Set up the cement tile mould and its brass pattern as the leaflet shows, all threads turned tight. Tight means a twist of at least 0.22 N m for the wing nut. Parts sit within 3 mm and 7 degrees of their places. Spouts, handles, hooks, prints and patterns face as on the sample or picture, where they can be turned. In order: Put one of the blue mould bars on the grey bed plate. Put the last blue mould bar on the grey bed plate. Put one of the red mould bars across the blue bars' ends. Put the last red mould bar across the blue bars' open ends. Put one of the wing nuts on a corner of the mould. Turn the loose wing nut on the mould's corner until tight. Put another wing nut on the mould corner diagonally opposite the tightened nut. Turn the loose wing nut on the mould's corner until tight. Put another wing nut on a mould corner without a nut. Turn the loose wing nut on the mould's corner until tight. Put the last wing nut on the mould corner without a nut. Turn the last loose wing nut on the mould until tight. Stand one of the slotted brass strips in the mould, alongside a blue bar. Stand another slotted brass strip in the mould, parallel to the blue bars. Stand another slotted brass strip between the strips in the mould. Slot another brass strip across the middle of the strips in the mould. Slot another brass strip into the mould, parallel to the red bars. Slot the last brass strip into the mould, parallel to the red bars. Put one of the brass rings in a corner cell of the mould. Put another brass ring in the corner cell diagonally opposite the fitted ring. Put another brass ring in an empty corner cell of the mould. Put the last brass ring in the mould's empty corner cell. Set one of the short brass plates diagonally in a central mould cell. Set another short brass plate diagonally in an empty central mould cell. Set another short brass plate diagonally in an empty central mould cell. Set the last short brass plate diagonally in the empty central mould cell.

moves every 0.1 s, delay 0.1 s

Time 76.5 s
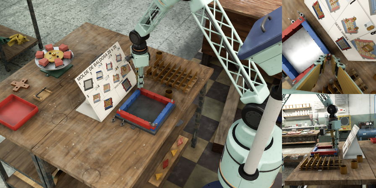C543 R498826631500600500475500597020e553648585

hold
hold
R500503500
R500506500
R500508500
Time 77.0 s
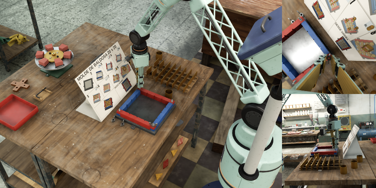C543 R498827631500600500475500597020e553649586

R500508500
R500508500
R500507500500501500500
R500504500500510500500
